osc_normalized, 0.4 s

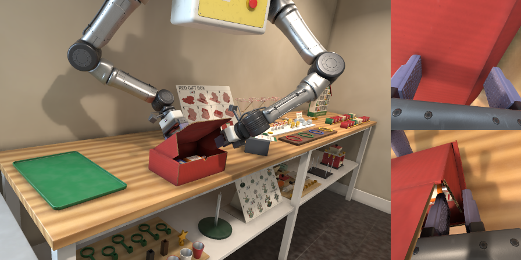R -63 -41 975, 75 23 -62, 26 -97 -4, 22. L 17 97 967, -65 -22 -73, 70 21 -68, 92. Base. Camera -892 542 1281, 84 -47 -26, -46 -88 11

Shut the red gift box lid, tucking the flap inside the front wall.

[-0.365, 0.079, 0.284, -0.031, -0.041, 0.029, -0.06, 0.000, 0.000, 0.000, 0.000, 0.000, 0.000, -0.95, 0.000, 0.000, 0.000]
